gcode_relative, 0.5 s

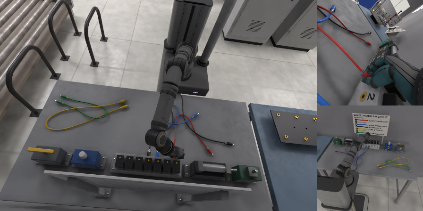R 604 -28 56, 13 -1 -99, 2 100 0, 10, tips 16 29 104, 21 51 106, 7 52 106. Base. Camera 804 -171 825, -52 6 -85, -7 99 11

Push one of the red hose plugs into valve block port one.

G91 G1 X-0.5 Y0.5 Z-0.1 A0.0 B0.0 C0.0 S0.0
M100 (thumb) -1.1 -23.5 11.9
M100 (index) 3.3 14.5 5.6
M100 (middle) 1.8 13.6 7.0
